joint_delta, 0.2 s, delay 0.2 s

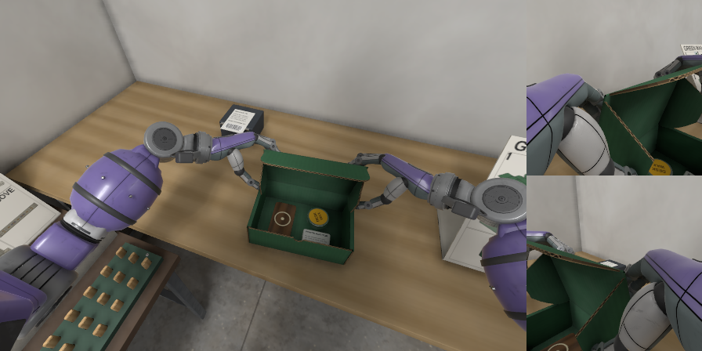R joints 40 35 -19 99 89 -54 -12, 498 -93 163, -8 68 -73, 83 45 33, 61, tips 16 9 124, 21 85 125, 4 84 125, -12 85 122. L joints 40 35 -17 98 89 -55 -13, 498 98 163, -8 -69 -72, -83 45 -34, 61, tips 16 -9 124, 21 -85 125, 4 -85 125, -13 -85 121. Torso joints 466. Base. Camera 145 19 570, 63 16 -76, 24 -97 0

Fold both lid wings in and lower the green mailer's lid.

R365468568544555592243499t500501501i500500500m500499500r500500500 L370468567546551586253499t499499500i500501500r500500500 B500500500
